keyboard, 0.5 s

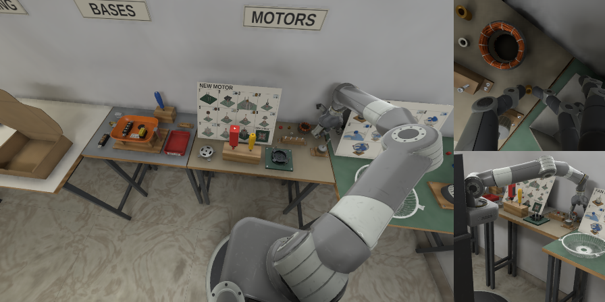R 523 775 628, 4 100 2, 92 -4 39, 12, tips 0 -20 175, 30 102 173, 0 15 178, -30 105 172. Base. Camera 808, 0 83 56, 100 0 0

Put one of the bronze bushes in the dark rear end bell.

> a67 r33 s38 x12
